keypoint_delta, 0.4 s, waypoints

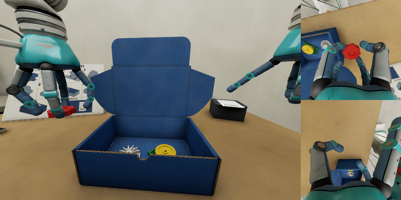R 272 49 187, 0 100 -1, -76 -1 -65, 46, tips 0 -30 111, 97 0 108, 0 29 111, -97 0 108. L -185 65 200, -1 100 1, -86 -1 -51, 65, tips 0 36 123, 26 0 126, 0 -42 123, -28 0 127. Base. Head 0 14. Camera 206, 0 25 97, 100 0 0

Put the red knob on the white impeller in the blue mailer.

R500500500504501503497501497t500499500i500500500m500500500r500500499 L589510500505500488499500512t500499500i487500496m500500500r514500496 B500500501 E502500
